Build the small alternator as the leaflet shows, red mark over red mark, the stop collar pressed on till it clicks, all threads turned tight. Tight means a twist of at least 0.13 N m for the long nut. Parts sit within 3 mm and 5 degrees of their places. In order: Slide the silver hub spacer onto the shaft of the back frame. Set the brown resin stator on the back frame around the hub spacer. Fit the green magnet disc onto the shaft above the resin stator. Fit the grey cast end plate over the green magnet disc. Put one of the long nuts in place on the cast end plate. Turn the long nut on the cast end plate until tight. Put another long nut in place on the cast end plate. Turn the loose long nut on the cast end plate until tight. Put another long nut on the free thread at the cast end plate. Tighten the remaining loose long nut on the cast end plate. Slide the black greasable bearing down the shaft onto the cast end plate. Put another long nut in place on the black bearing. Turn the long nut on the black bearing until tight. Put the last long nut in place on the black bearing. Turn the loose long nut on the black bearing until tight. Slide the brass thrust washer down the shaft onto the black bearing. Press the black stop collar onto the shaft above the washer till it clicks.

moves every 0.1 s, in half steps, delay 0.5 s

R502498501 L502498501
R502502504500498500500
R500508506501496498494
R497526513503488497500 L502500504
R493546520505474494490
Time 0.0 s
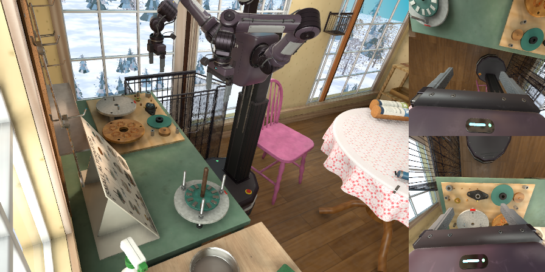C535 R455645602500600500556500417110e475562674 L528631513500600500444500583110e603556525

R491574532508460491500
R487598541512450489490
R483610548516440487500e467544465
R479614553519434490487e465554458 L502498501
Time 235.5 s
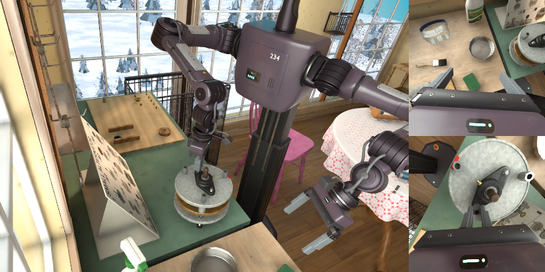C535 R514669441500600500456500410016e478571500 L575647364444583492487500599110e671586417

R502502501500616500500e501508496
R500502503498616499500e503502497
R500502503499616502500e503498497
R500502503499616502500e504500495
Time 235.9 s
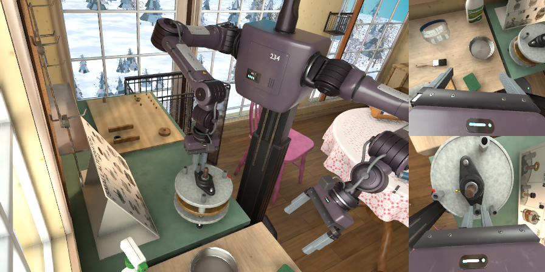C535 R514669441500600500403500476016e478572499 L575647364444583492487500599110e671586417

R500502503500616500500e504502495
R500502503500616500500e504504495
R500502503499616502500e504498495
R500502503500614500500e505502494
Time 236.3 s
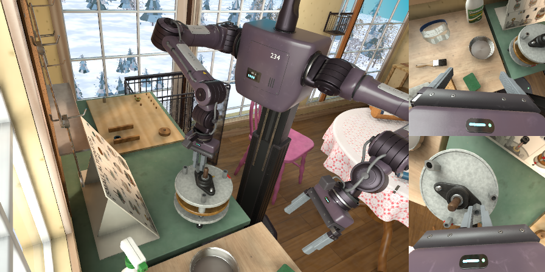C535 R514669441500600500419500559016e478572499 L575647364444583492487500599110e671586417

R500502503500614500500e504500495
R499502504500616500500e498510499
R500502506500616500500e504502495
R500502506500616500500
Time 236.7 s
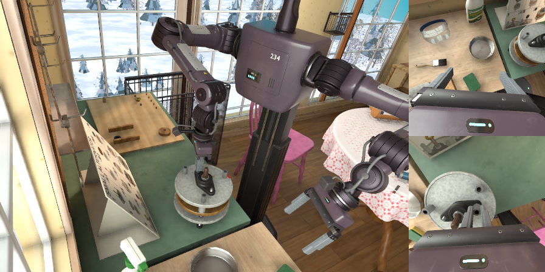C535 R514669441500600500494500600016e478571499 L575647364444583492487500599110e671586417

R502502504500614500500e504502495
R502502504500606500510e505498494
R502502504500566500500
R502502504500524500500
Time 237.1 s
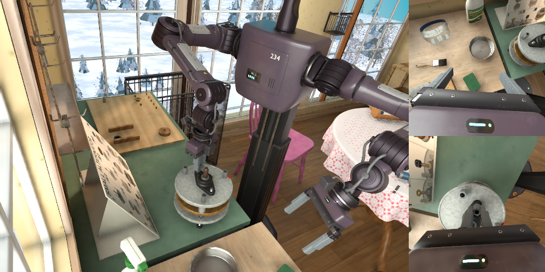C535 R514669441500600500572500569016e478572499 L575647364444583492487500599110e671586417

hold
hold
hold
hold
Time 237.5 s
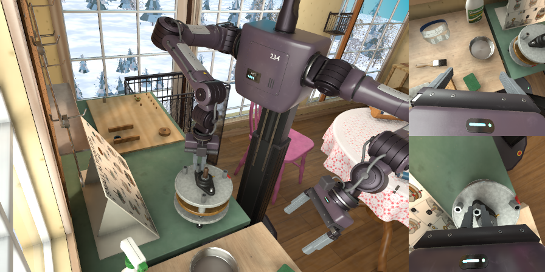C535 R514669441500600500600500492016e478571499 L575647364444583492487500599110e671586417

R499498504
hold
hold
hold
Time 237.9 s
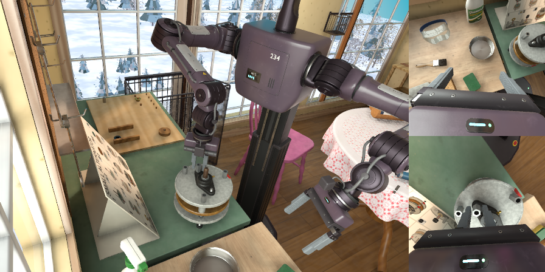C535 R515670441500600500598500481026e478572499 L575647364444583492487500599110e671586417

R500498503500452500500
R500498503500402500500
R499498502500386500500e516468490
R500498503500386500500
R499496504500386500500
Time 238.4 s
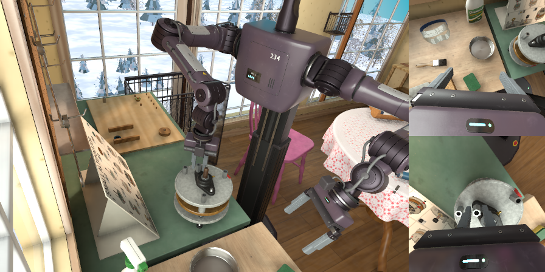C535 R514670441500600500598500481026e477572499 L575647364444583492487500599110e671586417

R499498504500386500500e521466491
R499498502498386499500
R499498502498386499500
R500498503500384500500e525468489
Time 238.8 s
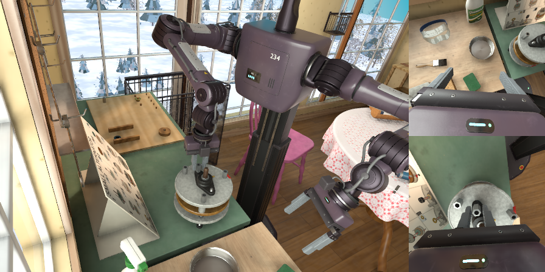C535 R514669441500600501593500538026e479568498 L575647364444583492487500599110e671586417

R499498504500384500500
R500498503500386500500
R500498503500386500500
R500498503498386499500e514488496
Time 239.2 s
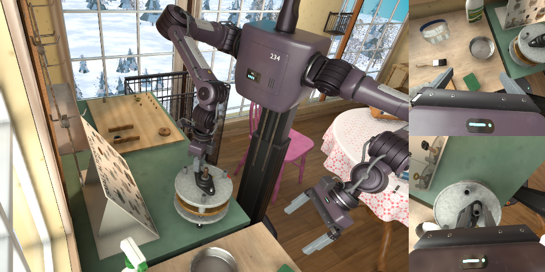C535 R514669441500600500531500595026e483561497 L575647364444583492487500599110e671586417

R499498504498386499500e501502498
R499500504498386499500e498506499
R500500503500386500500e503502497
R500498503500386500500e504500495
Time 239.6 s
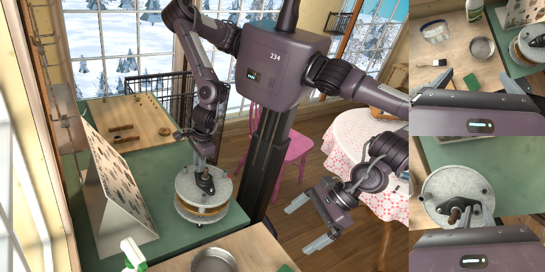C535 R514669441500600501446499584026e488554496 L575647364444583492487500599110e671586417

R500498503500386500500e500502497
R500500503500386500500e500504497
R500500503498384499500e503502497
R500498503498384499500e503500497
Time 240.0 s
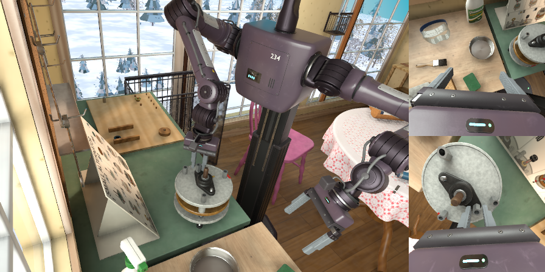C535 R514669441500600500401500514026e489552496 L575647364444583492487500599110e671586417

R499498504500386500500e501506496
R499498504500386500500e507500495
R500498503500394500474
R500498503500434500500
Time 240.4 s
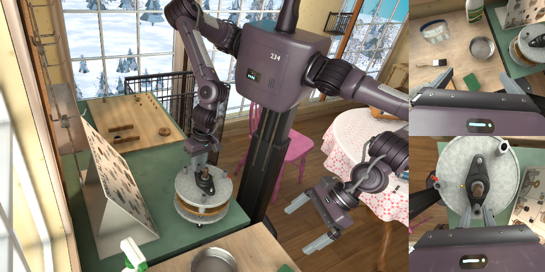C535 R514669441500600500426500433026e489552496 L575647364444583492487500599110e671586417

R502498504500476500500
hold
hold
hold
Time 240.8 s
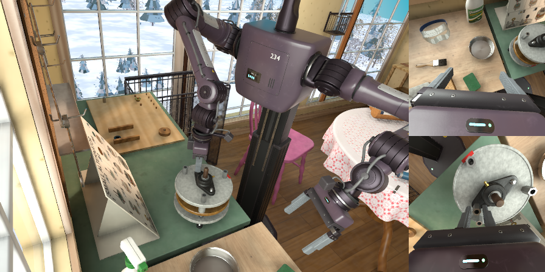C535 R514669441500600500504500400026e490551496 L575647364444583492487500599110e671586417

R500500503
hold
hold
R500500503500550500500
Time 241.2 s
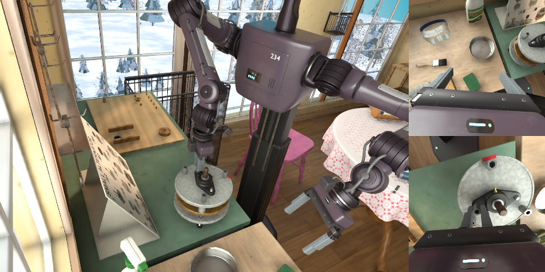C535 R514669441500600500534500406016e492549495 L575647364444583492487500599110e671586417

R500500503500598500500
R500500503500614500500
R499500502499614502500
R499500502499616502500
R499500502500614500500
R499500502500614500500
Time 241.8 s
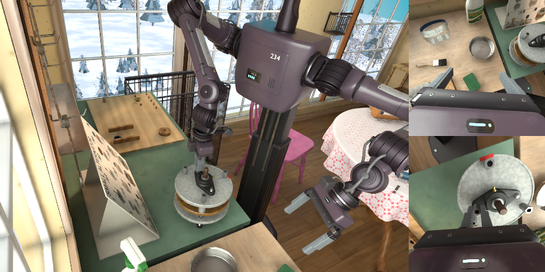C535 R514669441500600501519500402016e491551495 L575647364444583492487500599110e671586417

R499500502499614502500e486530501
R499500502499616502500
R499500502500616500500
R499500502500614500500
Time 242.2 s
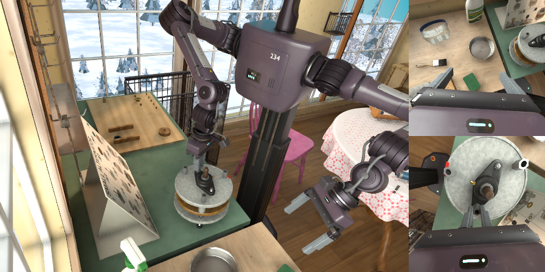C535 R514669441500600500437500422016e484558497 L575647364444583492487500599110e671586417

R499500502499614502500e490530502
R497500503500616500500e494524500
R497500503500614500500e504504495
R497500503500614500500
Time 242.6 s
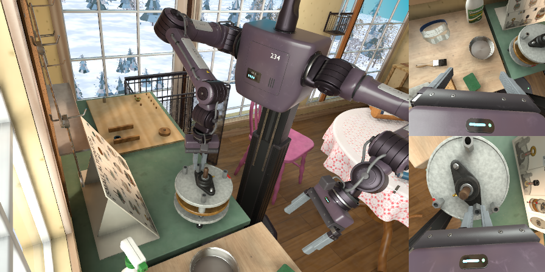C535 R514669441500600500400500498016e480565498 L575647364444583492487500599110e671586417

R497500503500614500500e504502495
R497500503500614500500e505500494
R497500503500616500500e504500495
R497500503500616500500e504500495
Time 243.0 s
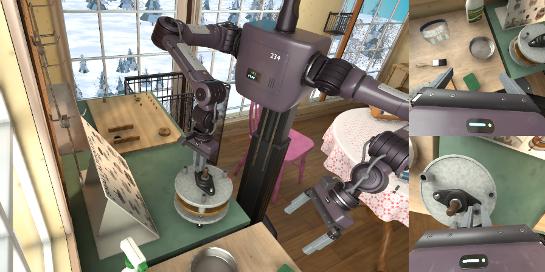C535 R514669441500600500434500575016e477572500 L575647364444583492487500599110e671586417

R497500503500614500500e504500495
R497500503500614500500e505500494
R497500503500614500500e504500495
R499500504500614500500e504502495
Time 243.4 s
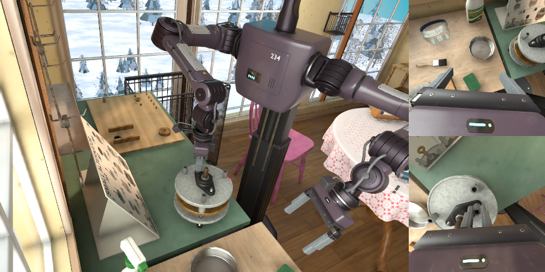C535 R514669441500600500515500599016e477572500 L575647364444583492487500599110e671586417

R499500504500608500510e504500495
R499500504500568500500
hold
hold
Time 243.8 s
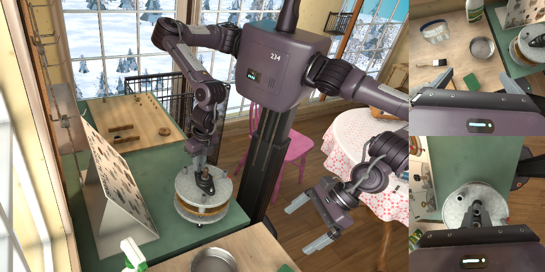C535 R514669441500600500585500552016e477572499 L575647364444583492487500599110e671586417

hold
hold
R500498503500500500500
R500498503
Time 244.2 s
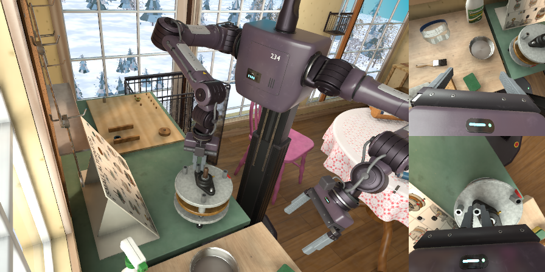C535 R514669441500600500598500482016e478572499 L575647364444583492487500599110e671586417

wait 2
R500498503500452500500
R500498503500402500500e511476493
R500498503500386500500
R502498504500386500500e519466490
R502498504500386500500
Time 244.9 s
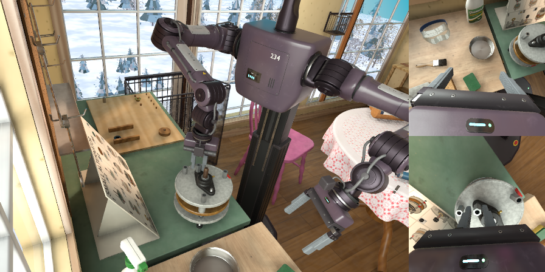C535 R514669441500600500598500481026e478572499 L575647364444583492487500599110e671586417

R500498503500386500500
R500498503500386500500e521470491
R499498502500384500500
R499498504500384500500e527466489
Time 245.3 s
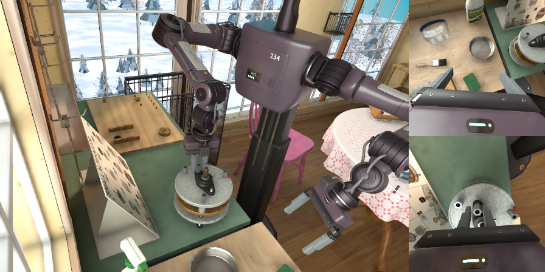C535 R514669441500600500593500538026e479568499 L575647364444583492487500599110e671586417

R499498504500386500500
R500498503500386500500
R500498503500386500500e516486493
R500498503498386499500e508496496
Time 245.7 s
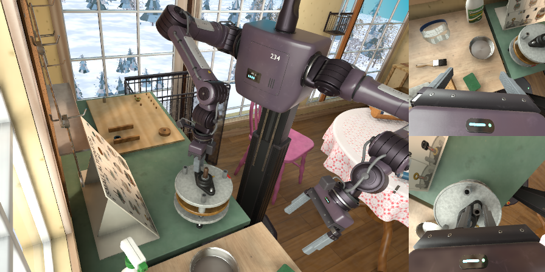C535 R514669441500600500531500595026e483560497 L575647364444583492487500599110e671586417

R499500504501386498500e505498497
R499500504500386500500e503502497
R500498503498386499500e500504497
R500498503500384500500e503500497
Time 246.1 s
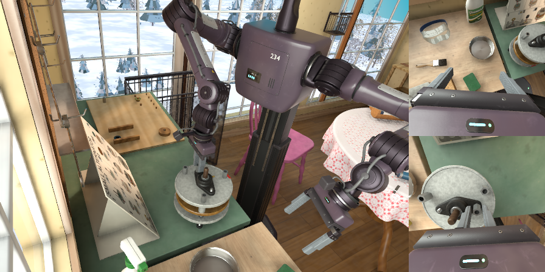C535 R514669441499600500446499584026e488553496 L575647364444583492487500599110e671586417

R500498503500384500500e504502495
R500500503500386500500e500506497
R500500503500386500500e501504496
R500498503500386500500e504500495
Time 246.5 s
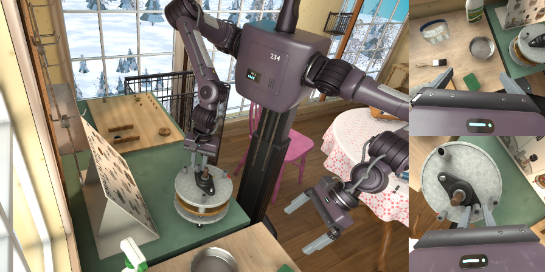C535 R514669441500600500401500514026e489552496 L575647364444583492487500599110e671586417

R500498503500386500500e501502498
R502500504500386500500
R502498504500394500474
R499498504500434500500
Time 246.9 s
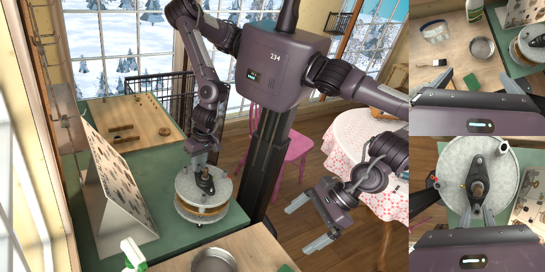C535 R514669441500600500426500433026e489552496 L575647364444583492487500599110e671586417

R500498503500476500500
hold
hold
hold
